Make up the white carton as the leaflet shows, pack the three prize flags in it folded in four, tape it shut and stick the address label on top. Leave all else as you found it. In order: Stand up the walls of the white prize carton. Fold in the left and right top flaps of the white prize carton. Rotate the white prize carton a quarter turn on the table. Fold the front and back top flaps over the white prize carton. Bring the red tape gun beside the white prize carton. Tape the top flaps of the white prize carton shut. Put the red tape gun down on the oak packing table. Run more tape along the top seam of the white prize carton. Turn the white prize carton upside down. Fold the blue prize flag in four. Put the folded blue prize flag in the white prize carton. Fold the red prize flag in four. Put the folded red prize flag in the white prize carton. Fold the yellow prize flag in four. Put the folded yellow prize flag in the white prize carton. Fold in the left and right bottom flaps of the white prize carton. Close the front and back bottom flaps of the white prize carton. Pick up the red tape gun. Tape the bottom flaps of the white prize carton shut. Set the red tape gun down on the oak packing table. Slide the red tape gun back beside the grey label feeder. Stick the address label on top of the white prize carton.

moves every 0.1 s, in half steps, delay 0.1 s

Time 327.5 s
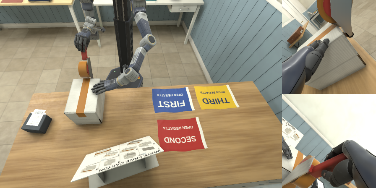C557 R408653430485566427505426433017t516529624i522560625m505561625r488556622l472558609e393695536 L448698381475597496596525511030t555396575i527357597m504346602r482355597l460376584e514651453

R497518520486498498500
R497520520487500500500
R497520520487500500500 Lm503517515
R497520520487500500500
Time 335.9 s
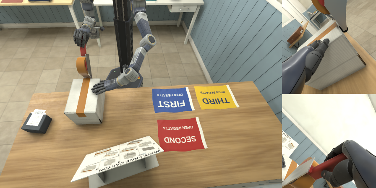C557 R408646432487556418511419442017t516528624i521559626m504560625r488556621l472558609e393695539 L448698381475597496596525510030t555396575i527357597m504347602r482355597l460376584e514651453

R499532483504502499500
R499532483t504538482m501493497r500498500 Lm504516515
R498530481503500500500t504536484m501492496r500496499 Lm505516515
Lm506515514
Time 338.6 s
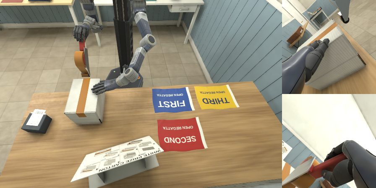C557 R403647445487546412511413453017t516529624i521560626m505561624r488554621l472558609e393694562 L448698381475597497596525510030t555396575i527357597m505346602r482355597l460376584e514651453

R498498501
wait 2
R479502506493500500500
R460508510487498500500e498490540
R450510513486498498500e482488542
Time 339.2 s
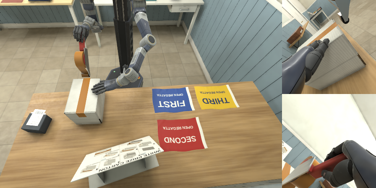C557 R402647445487545412511412454017t516529624i521560626m505561624r488554621l472558609e393694564 L448698381475597497596525510030t555396575i527357597m505346601r482355597l460376584e514651453

R443510514484498499500e466486541
R435514514483500501500r500499500e460482543
R430514513482500499500
R428512515482500499500t503537484r499500500 Lm502517515
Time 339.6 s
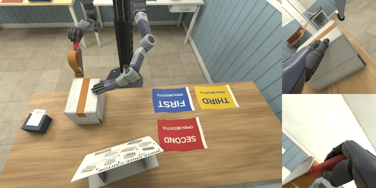C557 R390650448488536408511408463017t516529624i521560626m505561624r488554621l472558609e386691574 L448698381475597497596525510030t555396575i527357597m504346602r482355597l460376584e514651453

R425512514482500499500
R429514509479500499500e508498507
R438514497476500498500e527512482
R443512485474500499500e530520460
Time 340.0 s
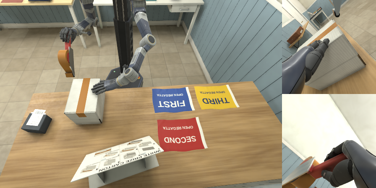C557 R374654450489524404510404475017t516529624i521560626m505561624r487555621l472558609e383688580 L448698381475597497596525510029t555396575i527357597m504347602r482355597l460376584e514651453

R451510475473498498500e526524442 Lm503516515
R456510468473500498500e530526427
R460510468472500499500e537526416 Lm503516515
R459508469472500499500e548522401 Lm503516515
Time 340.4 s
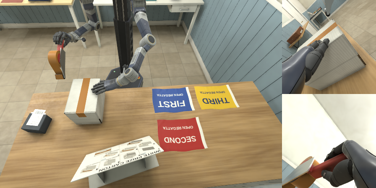C557 R362656445490507401509401492017t516529624i521560626m505561624r487555621l472558609e389693568 L448698381475597497596525510030t555396575i527357597m504347602r482355597l460376584e514651453

R460510468472498496500t502537483r501499500
R462512464472498496500
R472512453473500498500
R482510443473500498500
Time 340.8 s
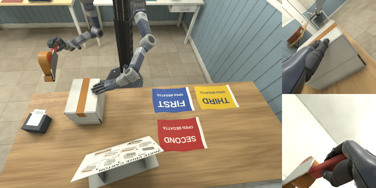C557 R353659437491488401508401512017t515529624i521560626m505561624r487555621l472558609e400695543 L448698381475597497596525510030t555396575i527357597m504346602r482355597l460376584e514651453

R491508436474498499500
R498506431476500498500
R501506429476500498500
R501506432476500498500
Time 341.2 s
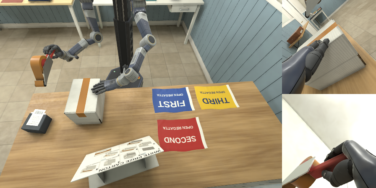C557 R350661423490470405506405529017t515529624i521560626m505561624r488555621l472558609e402689517 L448698380475597497596525510030t555396575i527357597m505346602r482355597l460376584e514651453

R500502460483500498500
R502498489 Lm502517515
hold
R501496504
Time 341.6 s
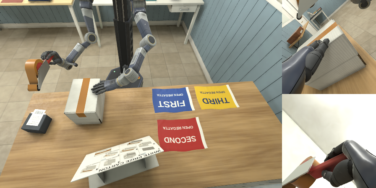C557 R350662413490460409505408539017t515529624i521560626m505561624r488555621l472558609e396682504 L448698380475597497596525510030t555396575i527357597m505346602r482355597l460376584e514651453

hold
hold
Ri499480491r501498499
R502496503
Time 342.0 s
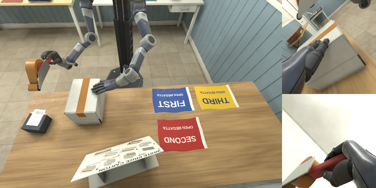C557 R350662414490461408505408539017t515529624i521560626m505561624r488555621l472558609e396682504 L448698381475597497596525510029t555396575i527357597m504347602r482355597l460376584e514651453

hold
hold
hold
R501498502
R501500502
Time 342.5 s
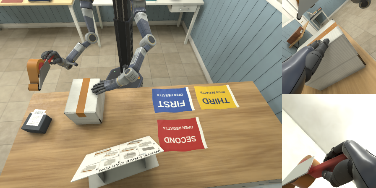C557 R351662414490461408505408539017t515529624i524559625m505561624r488555621l472558609e397682505 L448698381475597497596525510029t555396575i527357597m504347602r482355597l460376584e514651453

R501502502e495506496 Le494494492
R501506502t505537483r500498499e495510496
R500510500e496512495 Lm503516515e494502492
R498512501e495512494 L502514506
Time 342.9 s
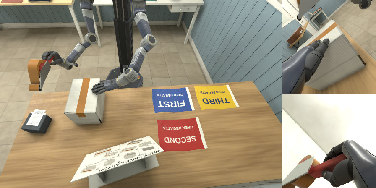C557 R351663414490461408505408539017t515529624i524559625m505561624r488554621l472558609e397684505 L448698381475597497596525510030t555396575i527357597m504347602r482355597l460376584e515652453

R500516503e496514495 Le494506492
R500518503496500501500e496518495 Le494508492
R501522502e496522495 Le494510492
R501524502e498524497 Lm502516515e494510492
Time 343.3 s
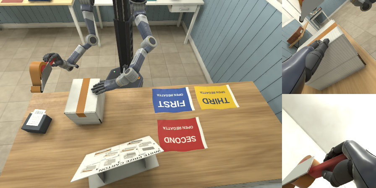C557 R351668414490461409505408539017t515529624i524559625m505561624r488554620l472558609e396688505 L448698381475597497596525510030t555396575i527357597m505346602r482355597l460376584e516654452

R501526502e498524497 Le496510491
R500530503e499528496 Le496512491
R498532501e499530496 Le496514491
R498532501t506538482r500499500e498532497 L502512506m502517515e496514491
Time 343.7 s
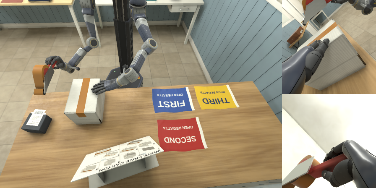C557 R351674414490461409506408539017t515529624i524559625m505561624r488554620l472558609e396695505 L448698381475597497596525510030t555396575i527357597m504346602r482355597l460376584e517659452

R501534502e498534497 Le493514490
R500538503e498536497 Le493514490
R500540503e498538497 Le493514490
R501540502e498538497 L504514505e493514490
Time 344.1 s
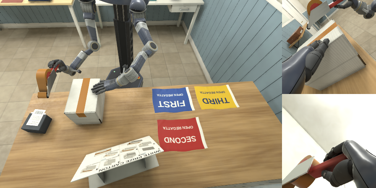C557 R351683414490461409506408539017t516529624i524559625m505561624r488554621l472558609e396704505 L448698381475597497596525510029t555396575i527357597m504347602r482355597l460376584e518664451

R501540502e498538497 Le493516490
R500540500e498540497 Lm503516515e490516490
R498542501e498540497 Le490514490
R500542503e499540496 Le490514490
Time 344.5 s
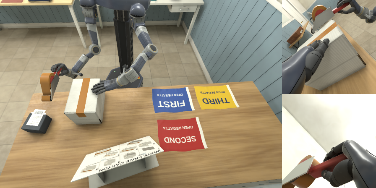C557 R351693414490461409506408539017t516529624i524559625m505561624r488554621l472558609e396713505 L448698381475597497596525510029t555396575i527357597m504347602r482355597l460376584e519669450

R501540502e499540496 Le488514491
R501540502e498540497 Le488512491
R501540502e498540497 Le487512490
R500540503e499540496 Le486514491
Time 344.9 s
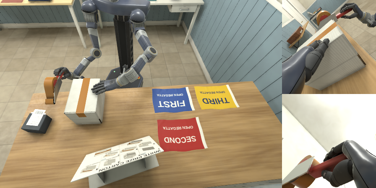C557 R351704414490461409506408539017t516529624i524559625m505561624r488554621l472558609e396726505 L448698381475597497596525510030t555396575i527357597m504346602r482355597l460376584e519674448

R501538502e499538496 Le484512492
R500536500e498536497 Le484510492
R500534500t506538482i496479491m500491496e498534497 Lm503517515e484510492
R500532503e498530497 Le484508492
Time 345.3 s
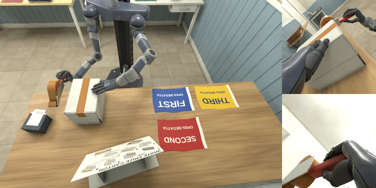C557 R351713414490461409506408539017t516529624i524559625m505561624r488554621l472558609e396733505 L448698381475597497596525510030t555396575i527357597m504346602r482355597l460376584e518677448

R500530503e498528497 Le484506495
R501528502i500479491e498526497 Le484506495
R501526502e498524497 L504516505e484506495
R501524502e498522497 Le484504495
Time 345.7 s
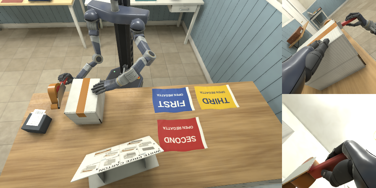C557 R351720414490461409505408539016t517529624i518561626m505560624r488553620l472558609e396741505 L448698381475597497596525510029t555396575i527357597m504347602r482355597l460376584e517680447

R501522502e498518497 Le484504495
R501518502t503537482r500501501e498514497 Le484502495
R501514502e496510498
R500510503e496508498
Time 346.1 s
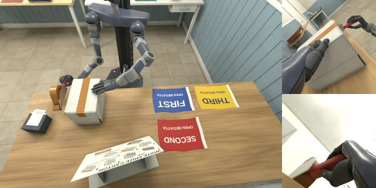C557 R351725414490461409505408539016t518530623i517561626m505560624r488553620l472558609e396746505 L448698381475597497596525510029t555396575i527357597m504347602r482355597l460376584e516682447

R498508501t502537483r500502501e496504498 L501516504
R500506500e496502495
Re499500496 Lm503516515
hold
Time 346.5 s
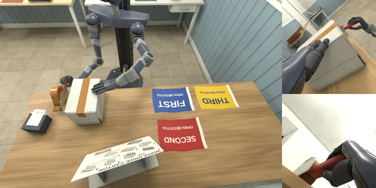C557 R351728414490461409505408539016t517530623i517561626m505560624r488555621l472558609e396748505 L448698381475597497596525510029t555396575i527357597m504347602r482355597l460376584e515683447

hold
Rt501536483r500500499
hold
Rr500498499
R500500503
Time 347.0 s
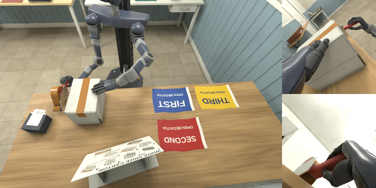C557 R351728414490461409505408539016t516530623i517561625m505560624r488555621l472558609e396748505 L448698381475597497596525510030t555396575i527357597m504347602r482355597l460376584e515683447

R500504500497500502500
R500508500496500505500
R500508500
R500508500498500504500
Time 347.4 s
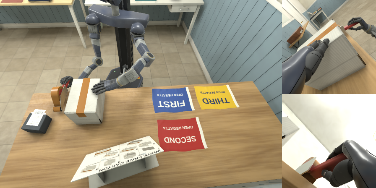C557 R351729413491460409507408539016t516530623i517561625m505560624r488555621l472558609e394748504 L448698381475597497596525510030t555396575i527357597m504347602r482355597l460376584e515683447

R502508499498500504500
R500508500496500505500
R500508500t501536483
R500508500497502502500
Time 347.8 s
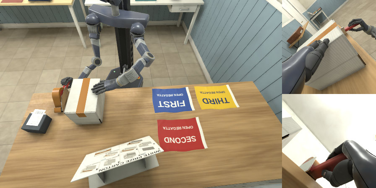C557 R351732413492460409511409539016t516530623i517561625m505560624r488555621l472558609e391747502 L448698381475597497596525510030t555396575i527357597m504346602r482355597l460376584e515683447

R501506502497502502500
R501506502
R500506503
R500506503t500536483i503478491
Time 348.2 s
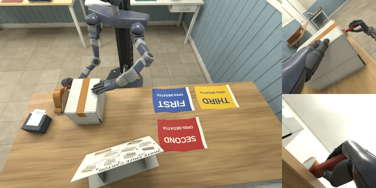C557 R351734413492459409512409540016t516530623i517561625m505560624r488555621l472558609e389746502 L448698381475597497596525510030t555396575i527357597m504347602r482355597l460376584e515683447

R501504502
R501506502 Li500499500
Ri496480492 Lm503517514
R500498500497500500500 L500500500500500500500
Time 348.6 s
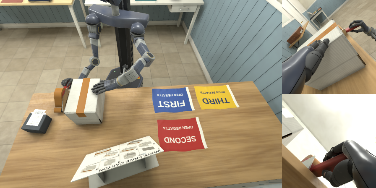C557 R351735413492458410512410541016t516530623i526561626m505561625r488554621l472558609e387745501 L448698381475597497596525510030t555396575i527356596m504347602r482355597l460376584e515683446

R500496500r500501500
Li500501500m502515512
Rr500499500 Lm501512510
Lm501511509
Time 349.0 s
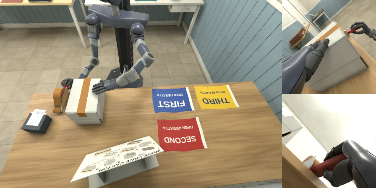C557 R350735413492458410512410541016t515530623i523561626m505561625r488555621l472558609e387745501 L448697380472596496595528510027t555396575i527356597m506353607r482355597l460376584e516684447

Lm501510508
R501498504501500502500t500521493i498488496m500494498r500499500 L505504506m501509508
Rt500502500i500499500m500499500r500501500 L512494509m500508507
R500500507t500499500i500501500m500501500r500502500l500502500 L518486511m501507507
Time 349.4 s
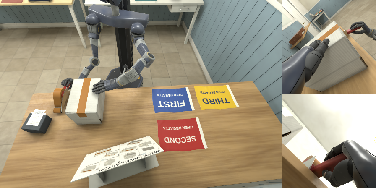C557 R350735413492459409512409540017t515530623i523561626m505561625r488554621l472558609e388746501 L448697381473596496596528510026t555396575i527357596m505353607r482355597l460376584e516684447

R501500517t499498500i501502500m500503500r500504500l500503500 L520480513m501506505
R498502534t499498499i500503499m500504500r500504500l500504500 L520478513m500504504
R498506550t499495499i500508499m500507500r500508500l500508500 L518476514m499496497
R496506558t500487500i500517499m500515500r500519500l499515501 L517474512m499491492
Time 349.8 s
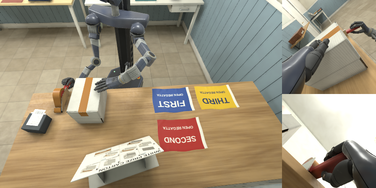C557 R350735416492459409513409540023t515526624i524564626m505564625r488558621l472561609e390748504 L452693382475597497596526510023t555396575i527357596m506359614r482355597l460376584e518682448

R495504559t500487501i498515500m500514501r500517501l500519500 L517474512m499489489
R495506559t500492501i498508500r500512500 L517476512
R496506558r500507500l501507499 L517476512
R495506556m499501500 L516476511
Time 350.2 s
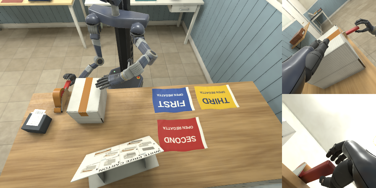C557 R349737429492459409513409540051t515514624i522580626m505579626r487576622l472580610e396754513 L456688385475597497596525510029t555396575i527357596m505348603r482355597l460376584e520679449

R494506558 L516476511
R495504546 L514482509
R498502524
L501498502
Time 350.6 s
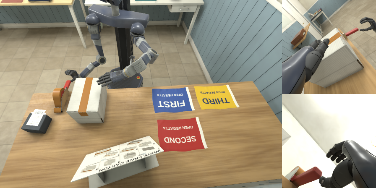C557 R348738441492459409513409540052t515513624i521580626m504580626r487581621l472583609e399757522 L460683386475597497596525510029t555396575i527357596m505347602r482355597l460376584e522677449

hold
hold
hold
R500498503
R500494503 L500494503e502488503
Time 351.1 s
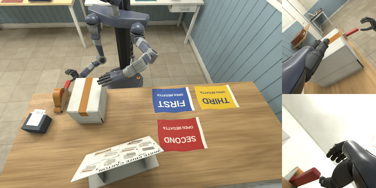C557 R348738441492458409513409541052t515513624i521580626m504580626r487581621l472583609e399757522 L460683386475597497596525510029t555396575i527357596m505347602r482355597l460376584e522677449

R500486503e497488502 L500486503e501482502
R501478502e498478501 L500476503e497478500
R500470503e499468498 L498468504e496470498
R500460503e499462498 L500460503e496462498
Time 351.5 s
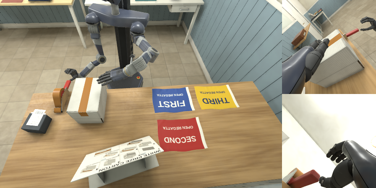C557 R348736441492458409513409541052t515513624i521580626m504580626r487581621l472583609e399755523 L460680386475597497596525510029t555396575i527357596m505347602r482355597l460376584e522673450

R500452503e501460502 L500454503e494456499
R501450502e503460500 L500450503e493454498
R501452502e502460499 L500452503e493456498
R498458501e502460499 L500456503e496458498
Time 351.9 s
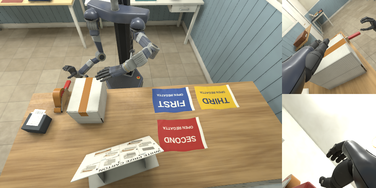C557 R348726441492458409513409541052t515513624i521580626m504580626r487581621l472583609e399746523 L460670386475597497596525510029t555396575i527357596m505347602r482355597l460376584e522664450

R498464501e499460498 L500462503e497462500
R500462503e499460498 L500462503e497464500
R500460503e500460497 L500462503e497464500
R501460502e500460497 L500460503e496462498
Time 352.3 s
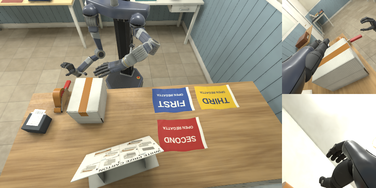C557 R348717441492458409513409541052t515513624i521580626m504580626r487581621l472583609e399738523 L460661386475597497596525510029t555396575i527357596m505347602r482355597l460376584e522655450

R501460502e500460497 L500460503e497462500
R500462503e499460498 L500462503e497462500
R500460503e499460498 L501460504e497460500
R500460503e500460497 L500460503e497460500
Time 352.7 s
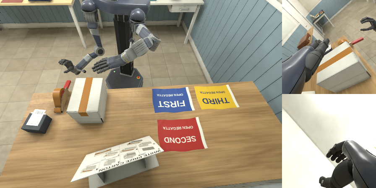C557 R348708441492458409513409541052t515513624i521580626m504580626r487581621l472583609e399729523 L460652386475597497596525510029t555396575i527357596m505347602r482355597l460376584e522646450

R500462503e500460497 L500462503e496462498
R501460502e499460498 L500460503e496462498
R501460502e499458498 L500460503e496462498
R500458503e500458497 L500456503e496458498
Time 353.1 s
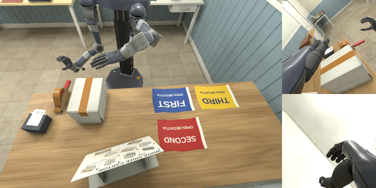C557 R348699441492458409513409541052t515513624i521580626m504580626r487581621l472583609e399720523 L460643386475597497596525510029t555396575i527357596m505347602r482355597l460376584e522638450

R498460501e499458496 L500460503e497460500
R498458501e500460497 L498460504e496460498
R500460503e500462497 L500462503e496462498
R500462503e500462500 L501460504e496462498
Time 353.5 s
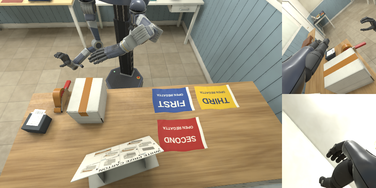C557 R348690441492458409513409541052t515513624i521580626m504580626r487581621l472583609e399711523 L460635386475597497596525510029t555396575i527357596m505347602r482355597l460376584e522629450

R500462503e499462498 L501462504e496464498
R500464503e500460497 L500462503e496464498
R501462502e500460497 L500462503e496462498
R501464502e499460496 L498466504e499464498
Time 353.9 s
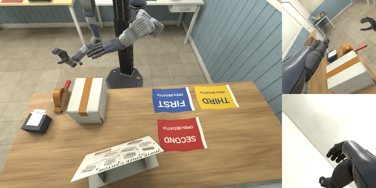C557 R348682441492458409513409540052t515513624i521580626m504580626r487581621l472583609e399703523 L460626386475597497596525510029t555396575i527357596m505347602r482355597l460376584e522620450

R500472503e495460494 L498474504e502470499
R500484503e496472495 L500482503e500480500
R500492503e499488496
hold
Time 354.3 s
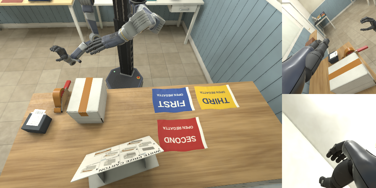C557 R348676441492458409513409541052t515513624i521580626m504580626r487581621l472583609e398695523 L460620386475597497596525510029t555396575i527357596m505347602r482355597l460376584e522614450

hold
hold
hold
Rt503501500i500503500
Rt526514500i500515499m500510501r500504501l500501500
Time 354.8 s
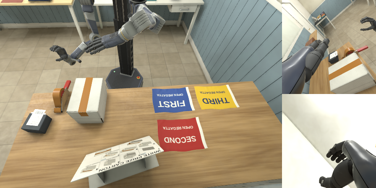C557 R348676441492458409513409541052t515513624i521580626m504580626r487581621l472583609e399695523 L460620386475597497596525510029t555396575i527357596m505347602r482355597l460376584e522614450

Rt548537488i502537491m500530501r499516500l498508498
Rt550558471i504552477m500551492r497537495l493521492
Rt523567457i504539479m501554480r496549484l491529485
Rt491558460i503521485m501536481r497540481l492526484
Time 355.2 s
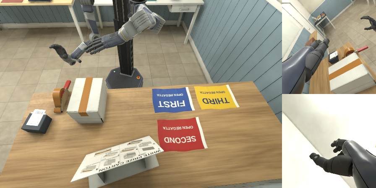C557 R348676441492458409513409541052t571558606i524627611m504623623r485609620l468598604e399695523 L460620386475597497596525510029t555396575i527357596m505347602r482355597l460376584e522614450

Rt483534476i502509491m501517488l495519485
Rt488512492i501507493m500508492r499510491
Rt494503500m500506494r499507493l498504495
Ri500502498l499502498
